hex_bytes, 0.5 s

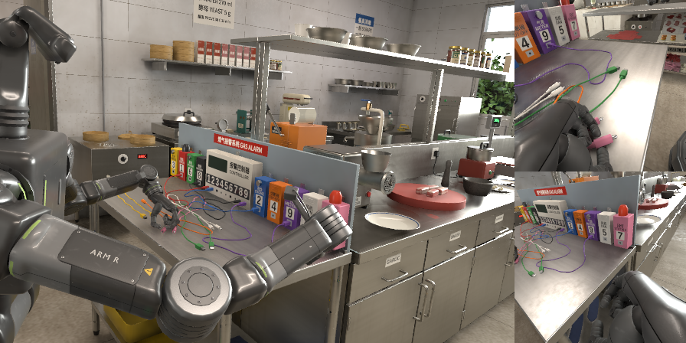R 83 394 879, -58 74 34, 51 1 86, 10, tips 18 29 106, 17 65 108, 7 43 74, -10 40 66, -21 40 59. L -300 523 1330, -5 87 -50, -100 0 10, 7, tips 18 -31 107, 18 -63 108, 6 -43 74, -10 -40 66, -22 -39 60. Base. Camera 526, 1 21 98, 100 -6 0

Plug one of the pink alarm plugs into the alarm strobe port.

8017FA7FE800800800E508008008008008008008008008008008008008008008007EB82483C800800800E9D800800800800800800800800800800800800800800800800800800
